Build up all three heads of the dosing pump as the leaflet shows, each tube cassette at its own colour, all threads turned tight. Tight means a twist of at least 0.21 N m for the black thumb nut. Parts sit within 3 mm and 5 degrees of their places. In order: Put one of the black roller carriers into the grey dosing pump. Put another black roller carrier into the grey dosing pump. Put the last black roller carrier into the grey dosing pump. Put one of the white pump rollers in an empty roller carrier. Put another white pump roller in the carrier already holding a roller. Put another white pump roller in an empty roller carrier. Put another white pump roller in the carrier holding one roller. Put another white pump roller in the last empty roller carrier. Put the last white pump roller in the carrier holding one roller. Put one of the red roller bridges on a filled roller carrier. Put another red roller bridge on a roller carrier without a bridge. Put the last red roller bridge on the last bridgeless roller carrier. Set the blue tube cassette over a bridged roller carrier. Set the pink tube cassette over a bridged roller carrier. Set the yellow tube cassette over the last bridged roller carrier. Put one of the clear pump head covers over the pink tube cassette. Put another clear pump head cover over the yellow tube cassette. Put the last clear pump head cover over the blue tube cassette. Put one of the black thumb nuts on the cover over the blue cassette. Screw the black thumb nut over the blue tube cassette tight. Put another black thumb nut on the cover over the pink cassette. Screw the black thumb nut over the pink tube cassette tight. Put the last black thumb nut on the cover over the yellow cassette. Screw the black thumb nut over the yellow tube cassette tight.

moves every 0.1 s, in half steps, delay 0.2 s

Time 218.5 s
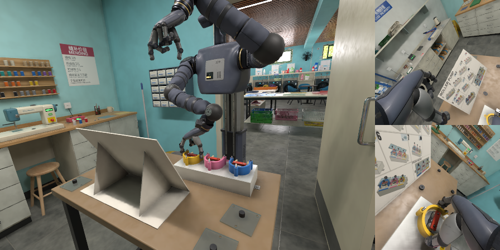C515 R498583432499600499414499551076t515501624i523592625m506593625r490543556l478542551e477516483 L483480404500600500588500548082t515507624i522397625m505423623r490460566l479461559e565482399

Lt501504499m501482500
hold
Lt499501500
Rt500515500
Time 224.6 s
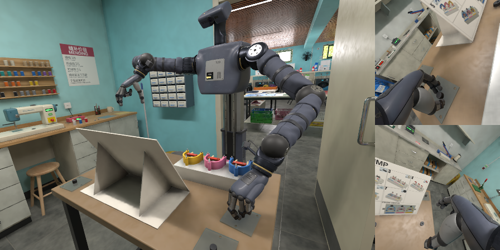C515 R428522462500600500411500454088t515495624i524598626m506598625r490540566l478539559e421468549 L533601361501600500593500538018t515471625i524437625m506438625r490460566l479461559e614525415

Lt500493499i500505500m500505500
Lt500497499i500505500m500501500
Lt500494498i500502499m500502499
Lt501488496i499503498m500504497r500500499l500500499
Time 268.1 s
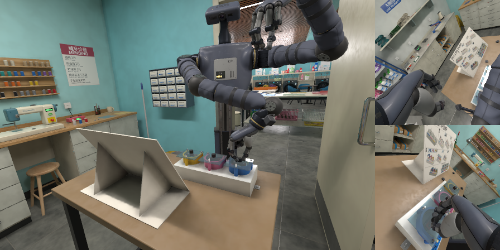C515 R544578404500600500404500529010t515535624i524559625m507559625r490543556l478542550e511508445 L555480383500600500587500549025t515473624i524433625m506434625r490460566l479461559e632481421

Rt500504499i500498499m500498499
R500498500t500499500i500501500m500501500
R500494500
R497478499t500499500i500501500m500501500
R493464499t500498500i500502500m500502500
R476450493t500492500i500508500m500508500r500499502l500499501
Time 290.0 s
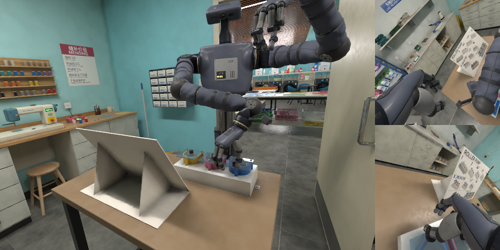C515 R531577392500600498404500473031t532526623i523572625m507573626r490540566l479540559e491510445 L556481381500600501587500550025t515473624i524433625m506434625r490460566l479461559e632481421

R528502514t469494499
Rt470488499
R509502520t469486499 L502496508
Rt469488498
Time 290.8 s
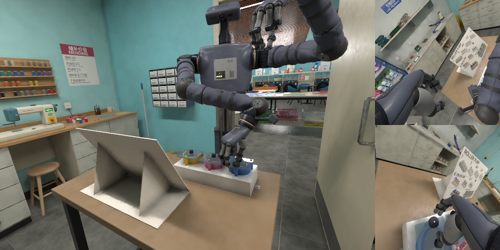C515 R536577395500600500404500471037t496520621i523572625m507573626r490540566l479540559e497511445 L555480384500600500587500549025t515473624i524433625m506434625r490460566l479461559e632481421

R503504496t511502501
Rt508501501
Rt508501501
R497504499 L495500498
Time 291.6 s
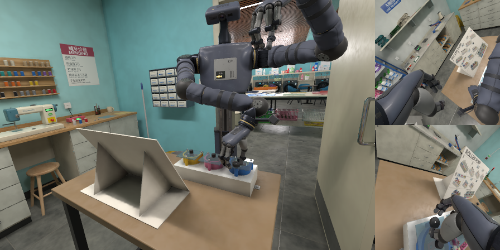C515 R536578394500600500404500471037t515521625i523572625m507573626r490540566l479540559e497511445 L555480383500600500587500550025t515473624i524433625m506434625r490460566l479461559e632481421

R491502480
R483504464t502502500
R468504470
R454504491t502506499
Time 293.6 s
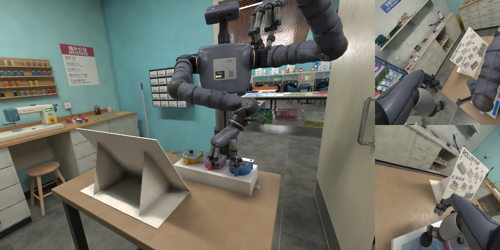C515 R528577394500600499404499473030t525528624i523572625m507573626r490540566l479540559e489510446 L554480383500600500587499549025t515473624i524433625m506434625r490460566l479461559e633481421

R550512479t489461501
R531512469t492456502 L513500500
R509512479t496454502
R488512500t498458500
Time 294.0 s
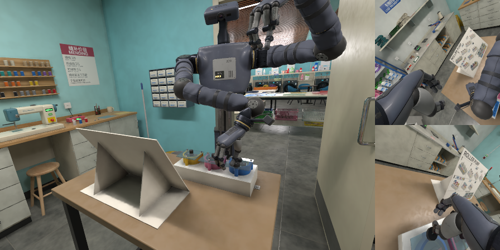C515 R531577389499600499404499472025t514532622i523572625m507573626r490540566l479540559e496510445 L554480384501600500587500549025t515473624i524433625m506434625r490460566l479461559e632481421

R472504524t495482497e456500503
R475500541t499499499e455500504 L491498505
R498498542t500511502
R523500530t500517502
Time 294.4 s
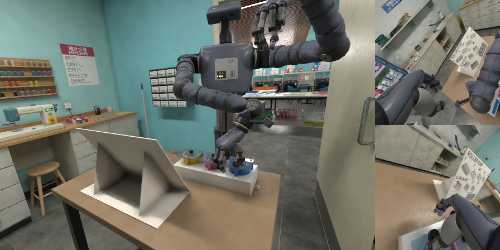C515 R529578394500600500404500471065t512493623i523572625m507573626r490540566l479540559e490510445 L556480383500600500587500550025t515473624i524433625m506434625r490460566l479461559e633481421

R543500504t502522502 L504500498
R543502483t503520500
R529502482t504517499 L506500499
R510504492t505513499
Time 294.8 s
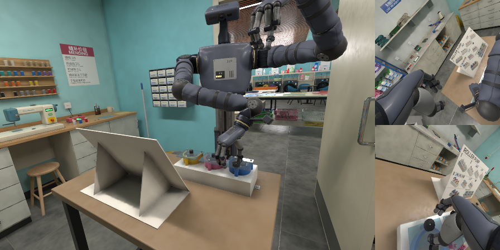C515 R536578394500600500404500471041t512517624i523572625m507573626r490540566l479540559e495511445 L556480383500600500587500550025t515473624i524433625m506434625r490460566l479461559e632481421

Rt504509499
hold
hold
Rt501505500
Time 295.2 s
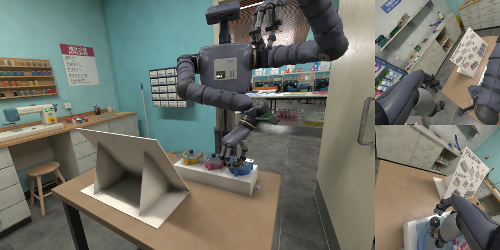C515 R537578394500600500404500471035t516522624i523572625m507573626r490540566l479540559e497511445 L555480384500600500587500549025t515473624i524433625m506434625r490460566l479461559e632481421

R496502493
R488502477t501503500
R480502463
R465504469
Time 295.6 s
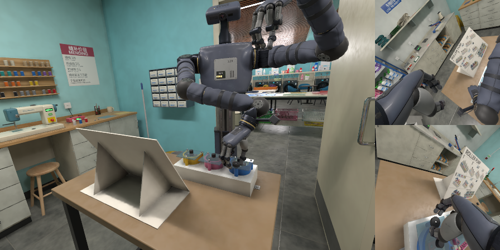C515 R536578393500600500404500470036t513521625i523572625m507573626r490540566l479540559e497510445 L556480384500600500587500549025t515473624i524433625m506434625r490460566l479461559e632481421

R452504487
R453504514t502510499e451498502
R465504535t498515498
R488504541t494518498
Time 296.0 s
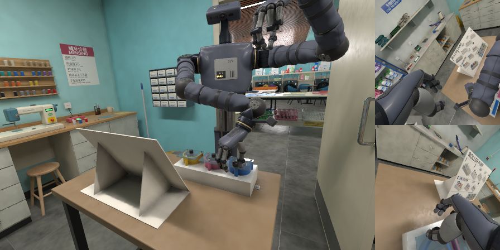C515 R531578390501600500405501470046t523512625i523572625m507573626r490540566l479540559e493510445 L556480383500600500587500550025t515473624i524433625m506434625r490460566l479461559e632481421

R511504537t487520498
R525502521t480519498
R527502499t477515498
R512502480t476509498
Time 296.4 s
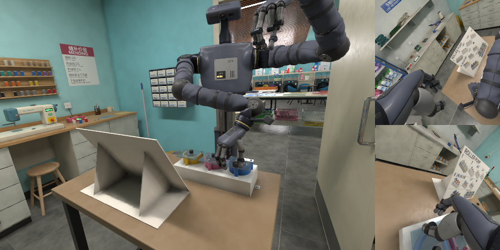C515 R535578393500600499404500472030t531527623i523572625m507573626r490540566l479540559e494511445 L556481382500600500587500549025t515473624i524433625m506434625r490460566l479461559e632481421

R489502472t479504498
R466502480t481501498
R451502495t486502498 L498500501
R451502520t488505497e449498503
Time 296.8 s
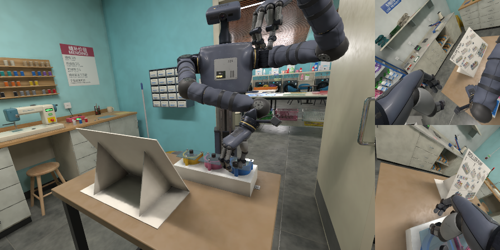C515 R534578388500600500404500471036t515521624i523572625m507573626r490540566l479540559e498510445 L556480383500600500587500549025t515473624i524433625m506434625r490460566l479461559e632481421

R461504542e448502505 L492500502
R487504551t484513496e471506505
R511504549t479513497
R526504531
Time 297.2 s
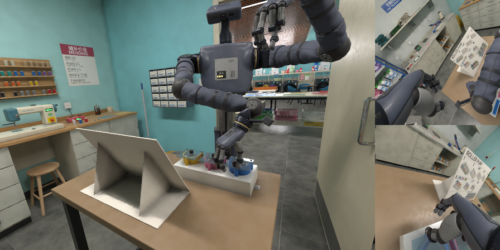C515 R531578391501600498404500472037t528520624i523572625m507573626r490540566l479540559e491510445 L556481381500600501587500550025t515473624i524433625m506434625r490460566l479461559e633482421

R529504511
R516504491t471498499
R497504481t472493499
R474502487t474490499
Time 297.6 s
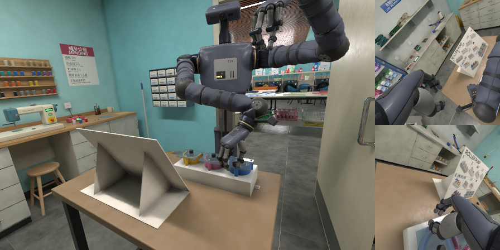C515 R535578390500600499404500472024t518534622i523572625m507573626r490540566l479540559e498510445 L555480383500600500587500549025t515473624i524433625m506434625r490460566l479461559e632481421

R458502502t478490498 L499498503
R457502526t480493498
R468504549t481499497
R490504558e472506506
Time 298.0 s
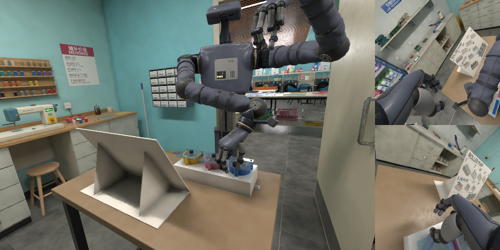C515 R531578388500600499404500472041t516517625i523572625m507573626r490540566l479540559e493510445 L557481382500600500587500550025t515473624i524433625m506434625r490460566l479461559e633481421

R515504556t472506496e497506504 L492494514
R531506536t468505496e523506501
R534506516t467501497e538504498
R519506497t467494497
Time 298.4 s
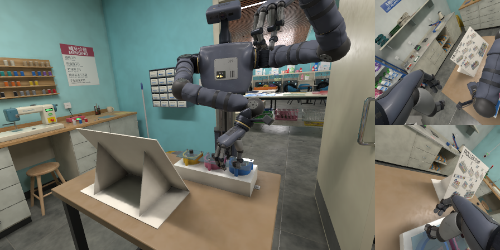C515 R533578392500600498403499474030t527527623i523572625m507573626r490540566l479540559e494510445 L555481381500600501587500549025t515473624i524433625m506434625r490460566l479461559e632481421

R499504485t469490497
R474502489t474490497 L502496508
R457502505t479492497
R457502530t482496497
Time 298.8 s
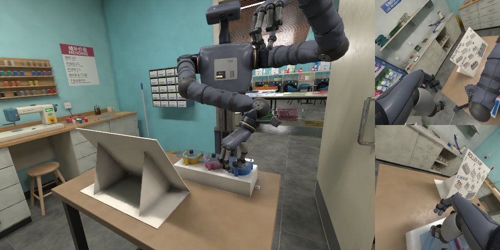C515 R534578387500600499404500472036t511521624i523572625m507573626r490540566l479540559e498510445 L556480383500600500587500549025t515473624i524433625m506434625r490460566l479461559e632481421

R466502550t482502497 L492498507
R491504559t479508497
R515504556t473512497 L492494514
R530504534t470512497e525504500
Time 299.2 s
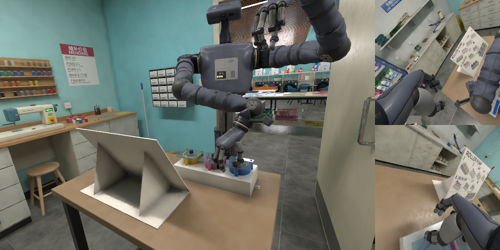C515 R531578392501600498404500473046t527511625i523572625m507573626r490540566l479540559e491511445 L556481381500600501587500550025t515473624i524433625m506434625r490460566l479461559e633481421

R526502506t475518496e535494497
R519502489t499509499
Rt513501502
R505504493t516498503 L504504491
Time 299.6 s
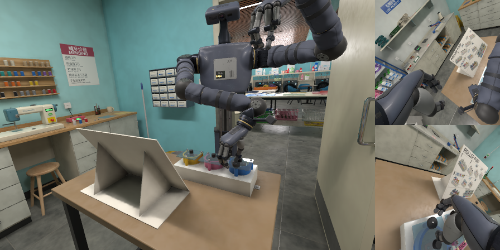C515 R536578395500600500404500472033t496524622i523572625m507573626r490540566l479540559e497511446 L555480385500600500587500549025t515473624i524433625m506434625r490460566l479461559e632481421

R504500498 L504500498
Rt513497502
R507502501t514498501
R513502500500494500500t514498501
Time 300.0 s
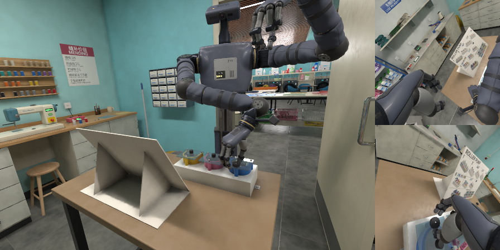C515 R536578394500600500404500471035t508522624i523572625m507573626r490540566l479540559e497510445 L556480384500600500587500549025t515473624i524433625m506434625r490460566l479461559e633481421

R512502498500456500500t510499500
R504502498500414500500e422496504
R496502502500394500500t502499500 L494500501
R494502506500388500500t498498500 L493498504
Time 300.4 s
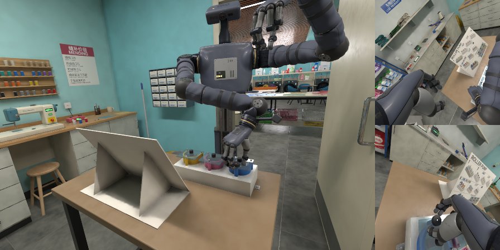C515 R539578393500600500418500442035t522522624i523572625m507573626r490540566l479540559e491510445 L556480383500600500587500550025t515473624i524433625m506434625r490460566l479461559e633481421

R496502505500388500500e402466512
R498502501500388500500t495499500
R500502500500388500500t494499500e422456515
R498502501499396498500t494500500
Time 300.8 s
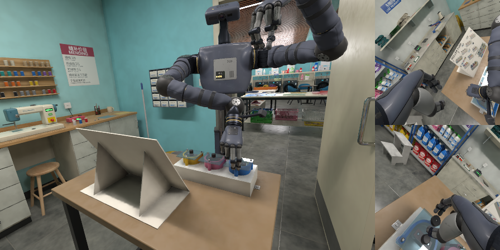C515 R538578394500600500486500401037t521521624i523572625m507573626r490540566l479540559e471504448 L555480384500600500587500549025t515473624i524433625m506434625r490460566l479461559e632481421

R496500502499434498500t494499500
R496500500499474498500t495499500
hold
Rt500503501i501500500m500495500
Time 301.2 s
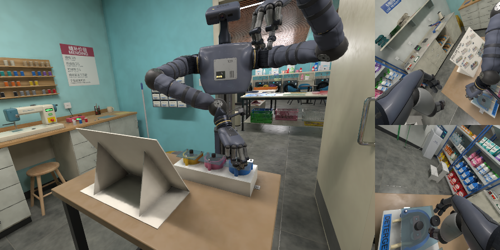C515 R538578394500600500535500406037t515521624i523573626m507573626r490540566l479540559e463497449 L555480383500600500587500549025t515473624i524433625m506434625r490460566l479461559e632481421

Rt501504501m500494500
Rt501505500m500494500
R500502500t501507500m500494500
Rt501507500m500494500
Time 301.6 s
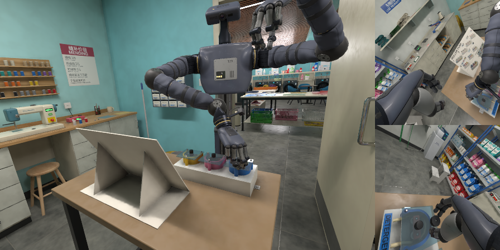C515 R538578394500600500536500407031t514524625i524573626m507567626r490540566l479540559e462497450 L556480383500600500587500549025t515473624i524433625m506434625r490460566l479461559e632481421

Rt501506500m500494500
Rt501502499i500499500m500498499
Rt502515496i499493499m499493497r500500499l500500499
Rt503527490i498486497m499487494r500500497l500500497
Rt504536485i498483495m499483492
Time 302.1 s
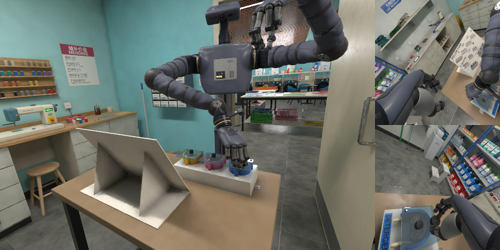C515 R538578394500600500536500407027t514526625i524572626m507563626r490540566l479540559e462497449 L555480383500600500587500549025t515473624i524433625m506434625r490460566l479461559e632481421

R499502498500506500500m499483491r500500497
R501502497500540500500m499480491r500500497l501501498e519518497
R501502497500574500500l501501498
R503500496498592501500r500500497l501501498e555538488
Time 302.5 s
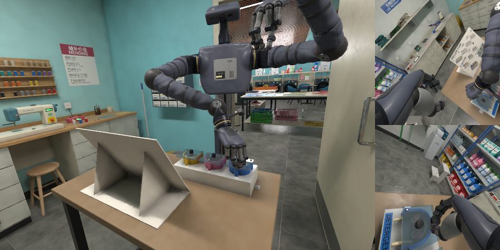C515 R538578394500600500531500405018t515530624i523563624m506563625r490540562l479540556e464499449 L555480384500600500587500549025t515473624i524433625m506434625r490460566l479461559e632481421

R501500497498590501500r500501497l500500498
R501500497498558501500
Rt504533486m498480490r500501497l500500498 L499500498
hold
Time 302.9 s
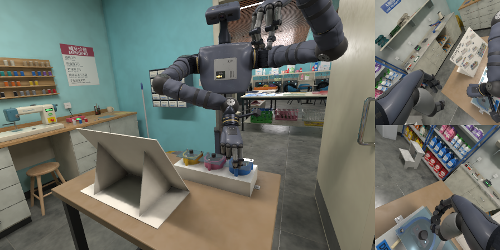C515 R538578394500600500471500404018t514530624i523563623m507564626r490540559l479541553e474506448 L556480383500600500587500549025t515473624i524433625m506434625r490460566l479461559e632481421

hold
R501500497500538500500r500501499l500501499e533508493
R501500497500574500500
R501500497500588500500
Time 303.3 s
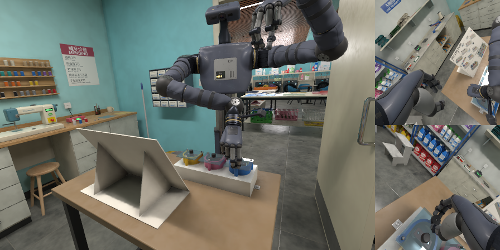C515 R538578394500600500458500409018t514530624i523563623m505563625r490541557l479541552e477507447 L555480384500600500587500549025t515473624i524433625m506434625r490460566l479461559e632481421

R501500497500590500500r499502499e580524497
R499500498500590500500
R498500501501584502500
R497500504501554502500t513532487i498493498m499477489
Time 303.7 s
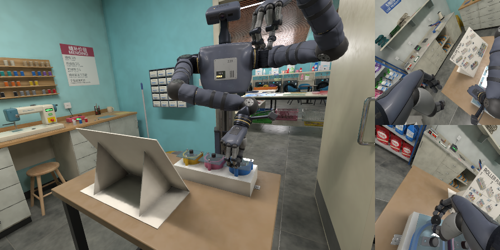C515 R539578394500600499412500452018t508531623i523561623m506565626r490543556l478542551e493512446 L556480383500600500587500549025t515473624i524433625m506434625r490460566l479461559e632481421

Rt515532487m498478490
Rt517532487
Rt518532487
hold
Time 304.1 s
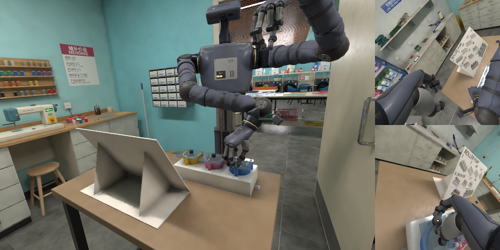C515 R539578393499600499404499473018t505531623i523561623m507567626r490543556l478542551e500514447 L556481383500600500587500550025t515473624i524433625m506434625r490460566l479461559e632481421

Rt519533486m498477489
Rt514525491i499495498m499482492
Rt505509498i500498499m500494498
Rt499499500i500501500m500501500
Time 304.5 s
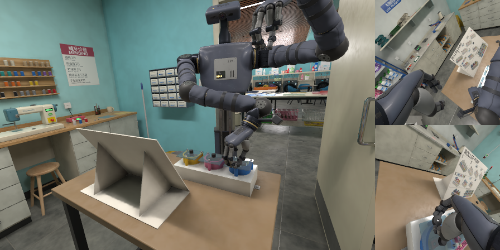C515 R539578393499600499404499473018t507531623i522561623m507567627r490543556l478542551e500514447 L556480383500600500587500549025t515473624i524433625m506434625r490460566l479461559e632481421

Rt498498500i500501500m499502500
Rt499497500i499503500m499503500
Rt499496500i499503500m499504500
Rt503492500i500509501m499505499r500498504l501498502
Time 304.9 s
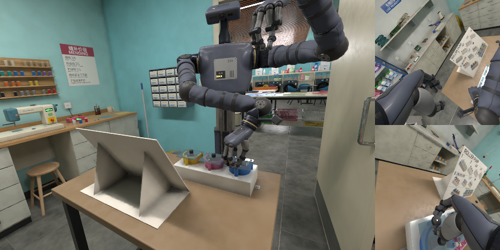C515 R538578394499600499403499474024t507528623i523564624m507569627r490543556l478542551e500514447 L555480383500600500587500549025t515473624i524433625m506434625r490460566l479461559e632481421

Rt507492501i501509502m500502499r500499503l501497503
Rt509493501i501506501m500500499r500498507l500499504
R502500499t508496501i501500501r500500504l500499503 L502500499
Rt506498500r500499503
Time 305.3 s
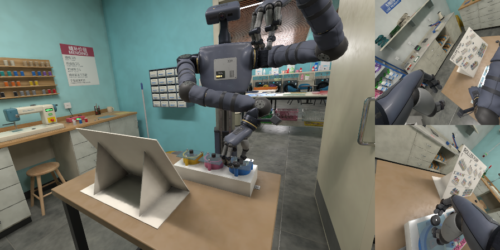C515 R538578394499600500403499474037t513521624i523573625m507573626r490542560l479539554e499514447 L555480383500600500587500549025t515473624i524433625m506434625r490460566l479461559e632481421

R502498499t504500500i500498500m500499500r500500502l500500502
R500494500i500500499r500500502l501500502 L498500501
R498480501t500501500i500501500r500500502
R494464501t498501500m500501500r500500502l501500502
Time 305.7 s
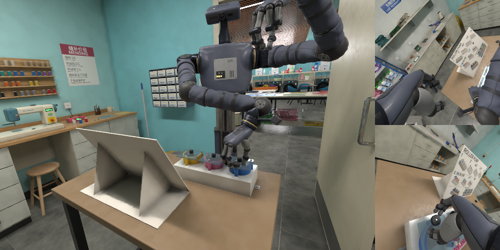C515 R538577394500600500403500474037t518519624i524571625m507572626r490541563l478539557e499514447 L555480383500600500587500549025t515473624i524433625m506434625r490460566l479461559e632481421

R481448508t497501500i500501500m500502500l500500502e465476490
R467440518r500499501e445464487
R442446532t498500500r500499501e420456491
R419462544i500501500e400462504
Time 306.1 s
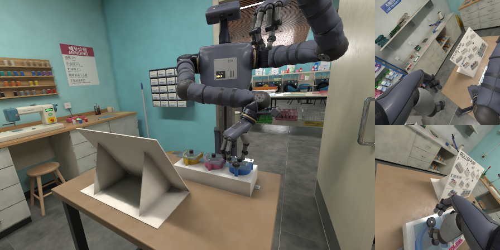C515 R536569395500600500403499474037t516520624i524573625m507573626r490541565l479539559e492509445 L556480383500600500587500549025t515473624i524433625m506434625r490460566l479461559e632482421

R405480552e392482520
R402494554e394494531
R402506554
R403512553
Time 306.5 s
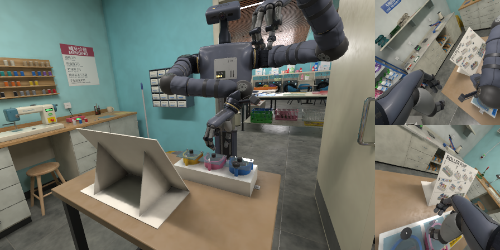C515 R519562405500600499403499474038t515520624i524573625m507573626r490540566l478539559e470504448 L555480383500600500587500549025t515473624i524433625m506434625r490460566l479461559e632481421

R405518552
R405520552e413496559
R405522552500498500500e417486561
R407524551500494500500
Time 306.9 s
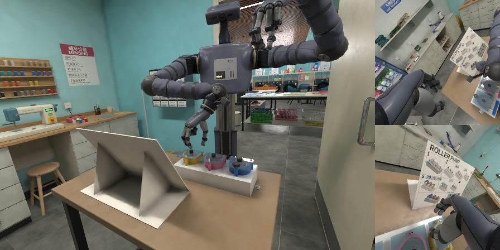C515 R498565416500600499403500474038t515520624i524573625m507573626r490540566l478539559e450504459 L555480383500600500587500549025t515473624i524433625m506434625r490460566l479461559e632481421

R407526551501488502500
R407526551503482501500
R407526551500480500500
R408526553500480500500e436472599
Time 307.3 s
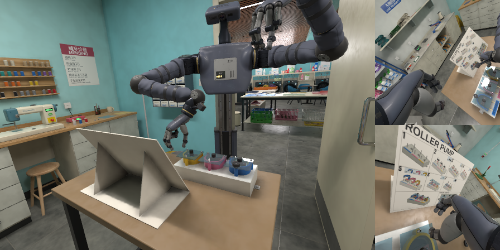C515 R478570427499600500405499468038t515520624i524573625m507573626r490540566l478539559e433501476 L555480383500600500587500549025t515473624i524433625m506434625r490460566l479461559e632481421

R408526553500478500500e445468600
R407526551500478500500e455468602
R407528551500480500500
R409526550500480500500
